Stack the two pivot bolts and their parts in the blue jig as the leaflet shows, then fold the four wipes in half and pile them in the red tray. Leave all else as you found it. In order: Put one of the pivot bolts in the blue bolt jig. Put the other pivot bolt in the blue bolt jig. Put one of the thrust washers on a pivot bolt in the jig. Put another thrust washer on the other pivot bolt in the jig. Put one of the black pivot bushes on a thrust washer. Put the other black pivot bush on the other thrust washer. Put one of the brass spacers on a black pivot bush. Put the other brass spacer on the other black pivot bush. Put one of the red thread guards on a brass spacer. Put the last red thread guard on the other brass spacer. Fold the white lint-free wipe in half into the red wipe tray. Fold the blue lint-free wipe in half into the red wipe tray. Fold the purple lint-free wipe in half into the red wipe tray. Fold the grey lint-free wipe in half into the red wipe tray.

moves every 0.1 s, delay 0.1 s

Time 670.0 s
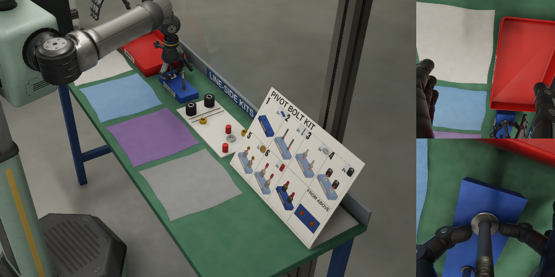C540 R466797705500600500560500580032t500474628i523590639m500523631r477588640e454695636 L403749757500600500586500551126t500576645i523426647m500426647r477426647e334661733

Rt500493501i500510493m500507500r500508494
Rt500495500i500509493
Ri500505495r500506496
Rt500499500i500504496
Rr500508493
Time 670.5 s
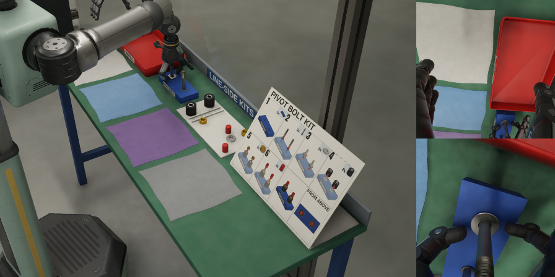C540 R466797705500600500560500580045t500468629i523598633m500531631r477595636e454695636 L403749757500600500586500551126t500576645i523426647m500426647r477426647e334661733

Ri500504496
Rr500505496
hold
hold
R500495498
R500491498i500504496
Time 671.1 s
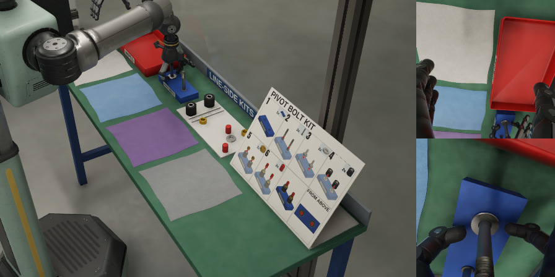C540 R466797704500600500560500580046t500467629i523598633m500531631r477603629e454695636 L403749757500600500586500551126t500576645i523426647m500426647r477426647e334661733

R499486498
R499481497
R499473498e499482500
R499468498i500504496
R500465498
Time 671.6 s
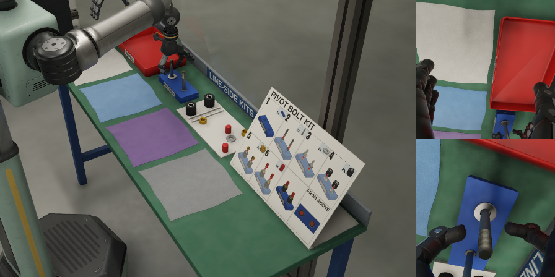C540 R466786705500600500560500580046t500467629i523598634m500531631r477603629e455689634 L403749757500600500586500551126t500576645i523426647m500426647r477426647e334661733

R500467497
R502467495500498500500
R505469490500495500500i500504496
R509478481500490500500
R514486474499485500500
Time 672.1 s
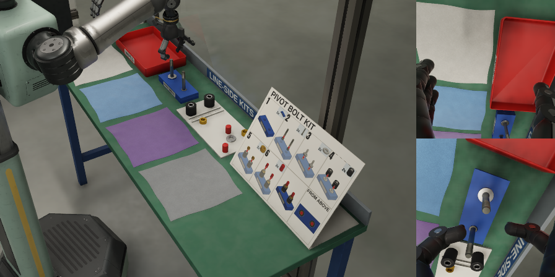C540 R468770702501600501556499583046t500467629i523597634m500531631r477603629e457678630 L403749757500600500586500551126t500576645i523426647m500426647r477426647e334661734

R516494471499484500500e513487480
R517498470500483500500i500504497
R517501470500483500500
R518501470500483500500
R518500469500483500500i500504496
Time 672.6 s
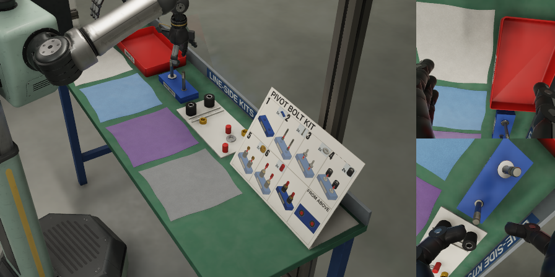C540 R476768687501600500528500596046t500467629i523599632m500531631r477603629e466671617 L403749757500600500586500551126t500576645i523426647m500426647r477426647e334661733

R517500469500483500500
R517500470500484500500i500504497
R517500471500484500500i500502498
R517501470499484500500i500503497
R517500470499483500500e509501479
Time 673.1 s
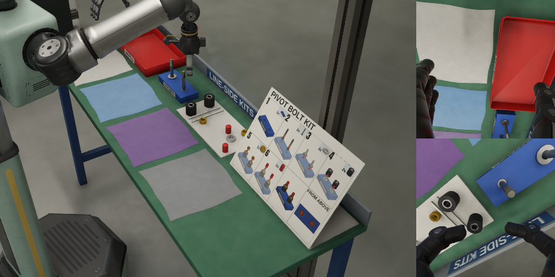C540 R486768671500600500496500600046t500467629i523601631m500531631r477603629e473668603 L403749757500600500586500551126t500576645i523426647m500426647r477426647e334661733

R517500471500483500500
R517501470500483500500e509504477
R517500470500483500500e509506477
R516500471500484500500
R517501470500484500500
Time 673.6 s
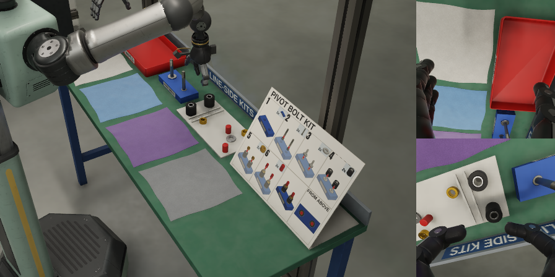C540 R496769656500600500465500594046t500467629i523603629m500531631r477603629e478668589 L403749757500600500586500551126t500576645i523426647m500426647r477426647e334661734

R517500471500484500500e505505479
R517500470499483499500e505507479
R516501471499483499500e503503481
R517500470500483500500e502502481
R517500470500484500500e503507480
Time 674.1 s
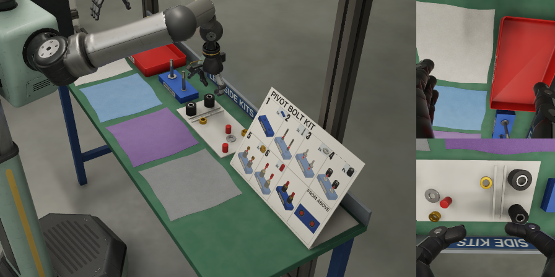C540 R505769640500600500437500578046t500467629i523603629m500531631r477603629e481670575 L403749757500600500586500551126t500576645i523426647m500426647r477426647e334661733

R516500470500484500500e503508482
R517500471500483500500
R516500472500483499500
R516501471499483499500
R515502472499484500500e501509486
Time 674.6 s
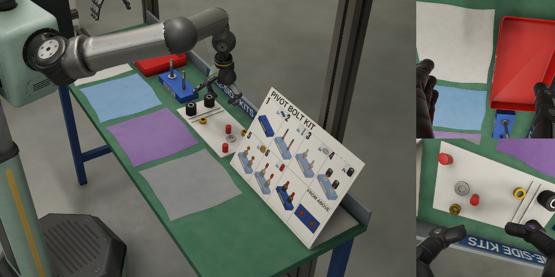C540 R515770624500600500416500555046t500467629i523603629m500531631r477603629e481672563 L403749757500600500586500551126t500576645i523426647m500426647r477426647e334661733

R515506472500484500500e501509487
R513515477500485500500e502513491
R509523485500487499500e504519497
R504530492500493499500e504520500
R500530497e504521503
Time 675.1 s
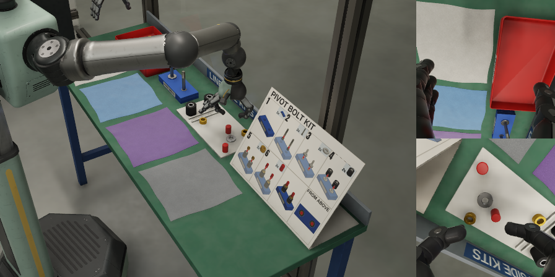C540 R522778613500600500405500530046t500467629i523603629m500531631r477603629e482678556 L403749757500600500586500551126t500576645i523426647m500426647r477426647e334661733

R499526499e504521506
R499520500500500500500e503514507
R498514500
R498509499
hold
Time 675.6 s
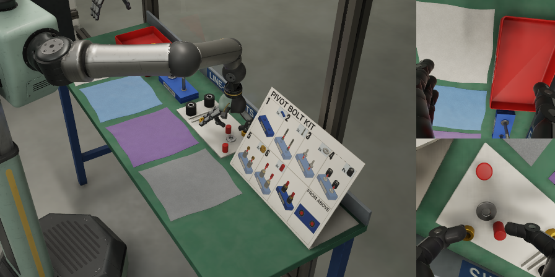C540 R522790613500600500404500530046t500467629i523603629m500531631r477603629e484686557 L403749757500600500586500551126t500576645i523426647m500426647r477426647e334661733

hold
R499499500
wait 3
R499498500
R498498501
hold
hold
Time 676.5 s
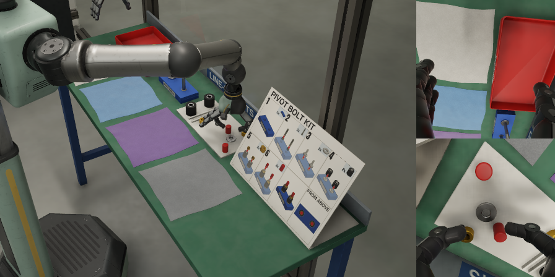C540 R522791613500600500405500530046t500467629i523603629m500531631r477603629e484687557 L403749757500600500586500551126t500576645i523426647m500426647r477426647e334661733

hold
R499500500
R499502500
R499504500
R499507499
R499510499
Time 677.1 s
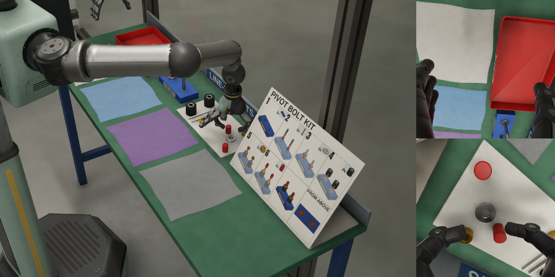C540 R522792613500600500405500530046t500467629i523603629m500531631r477603629e484687558 L403749757500600500586500551126t500576645i523426647m500426647r477426647e334661733

R499512500
R499512500500499499500e501511506
R498513500e501514504
R499510500
R499508499
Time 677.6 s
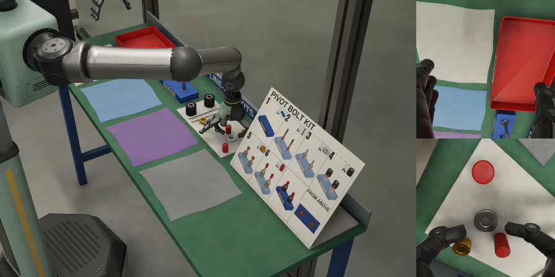C540 R522799613500600500404500529046t500467629i523603629m500531631r477603629e484692559 L403749757500600500586500551126t500576645i523426647m500426647r477426647e334661733

R499505499
R499502500
hold
R498500500
hold
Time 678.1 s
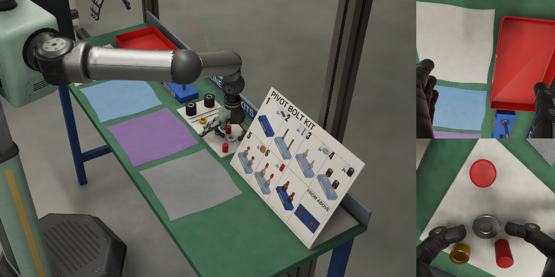C540 R522802613500600500404500529046t500467629i523603629m500531631r477603629e484693559 L403749757500600500586500551126t500576645i523426647m500426647r477426647e334661734

R499499499
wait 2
R499499500
R499500500
hold
R499500500
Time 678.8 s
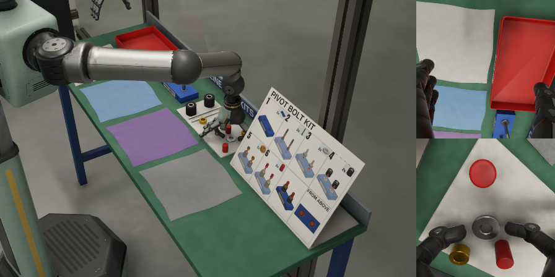C540 R522802613500600500404500529046t500467629i523603629m500531631r477603629e484694559 L403749757500600500586500551126t500576645i523426647m500426647r477426647e334661734

R499500500
R498501499
hold
R499501499
Rm500501500
hold
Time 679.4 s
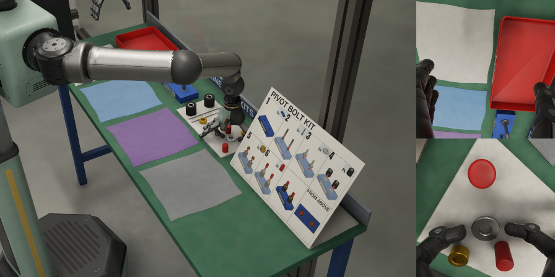C540 R522803613500600500404500529046t500467629i523603629m500531630r477603629e484694559 L403749757500600500586500551126t500576645i523426647m500426647r477426647e334661734

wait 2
Rt500502500m500497501
Rt500505500m500496501
Rt500507500m500495501
Rm500495500
Rt500504500m500495500
Rt500503500m500495500
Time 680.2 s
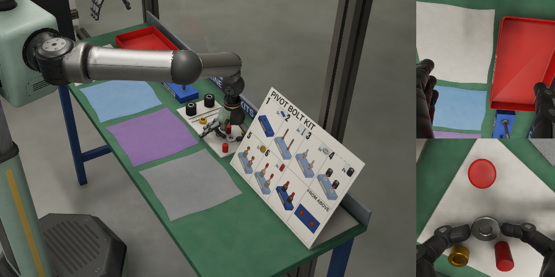C540 R522803613500600500404500529034t500473629i523603629m500525630r477603629e484694559 L403749757500600500586500551126t500576645i523426647m500426647r477426647e334661734

Rm500496501
Rt500498500m500499500
Rt500500499i500497503m500497499r500498501
Rt500501498i500494505m500496498r500495505
Rt500504499i500494505m500495499r500494505
Ri500494505r500494505
Ri500494505r500494505
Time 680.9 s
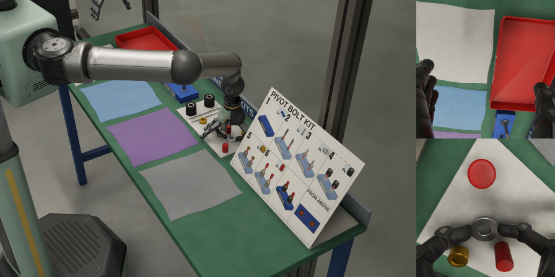C540 R522803613500600500404500529030t500474628i523600632m500522630r477600632e484694559 L403749757500600500586500551126t500576645i523426647m500426647r477426647e334661734

Ri500494505m500495498r500494505
Ri500494505r500494505
Ri500494505r500494505
Ri500493505r500493505
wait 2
R500500499i500494505r500493505
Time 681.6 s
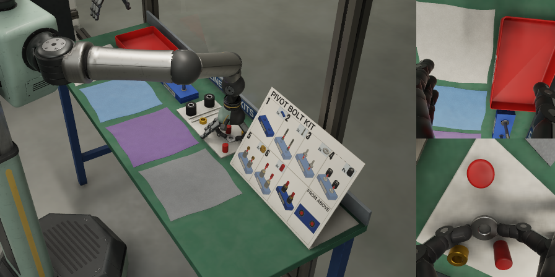C540 R522803613499600501404499529029t500474629i523597634m500521630r477596635e484694560 L403749757500600500586500551126t500576645i523426647m500426647r477426647e334661734

hold
R500498499
R500496499
R500494499
R499492500t500504499m500495499r500495503
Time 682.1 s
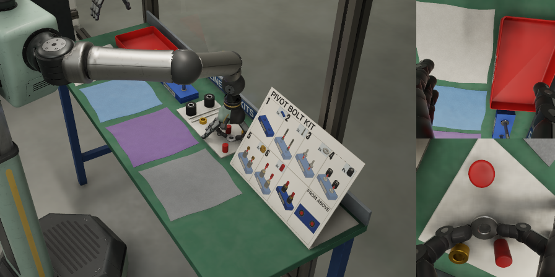C540 R522802613500600500404500529028t500475629i523593637m500521630r477592638e484694559 L403749757500600500586500551126t500576645i523426647m500426647r477426647e334661734

R499490500
R499489500r500497502
R499490500r500496502
R498491500
R498490500
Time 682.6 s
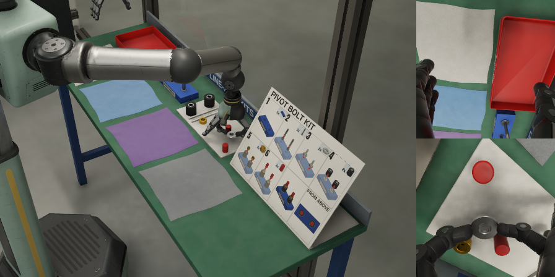C540 R522797613500600500404500529028t500475629i523591639m500521631r477586641e484692558 L403749757500600500586500551126t500576645i523426647m500426647r477426647e334661733

R499490500r500497501
R499492500
R499494500
R499495500
R499496499
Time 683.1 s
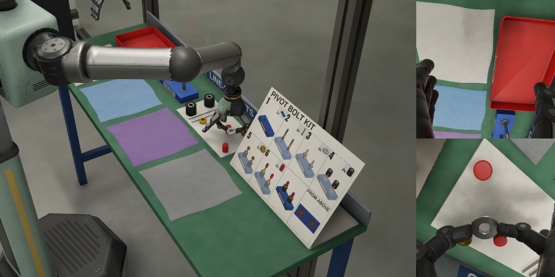C540 R522793613501600500404500529028t500475629i523591639m500521631r477582643e484690557 L403749757500600500586500551126t500576645i523426647m500426647r477426647e334661734

hold
hold
hold
R498496500
R498492500
R499487500
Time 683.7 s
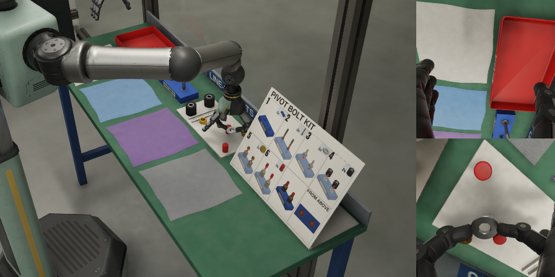C540 R522792613500600500404500529028t500475629i523591639m500521631r477582643e484690556 L403749757500600500586500551126t500576645i523426647m500426647r477426647e334661734

R499483500500501500500
R498478500500504500500
R498473501500507500500
R497471503500512500500
R495472505499515500500e499487505
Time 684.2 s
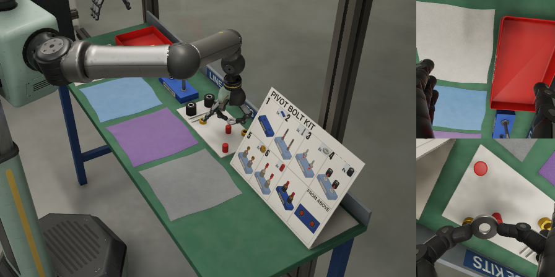C540 R522781614501600500407501536028t500475629i523591639m500521631r477582643e483686555 L403749757500600500586500551126t500576645i523426647m500426647r477426647e334661734

R493475509499516501500e499484509
R491477514500517500500e500486513
R488482518500517500500e500488515
R486486521500516500500e500489517
R485491522500516501500e500490520
